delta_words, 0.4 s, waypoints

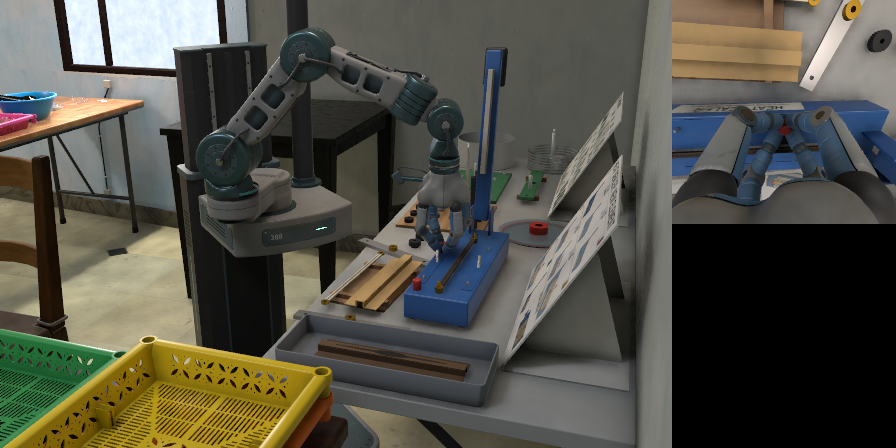R 208 536 1390, 3 100 6, 93 -5 36, 12, tips 0 -14 156, 16 0 157, 0 16 158, -15 0 158. Base. Camera 613, -1 33 94, 100 2 0

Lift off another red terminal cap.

R right 1 down 1 open 25t500487501i512500500m500513499r484500499 B501500500
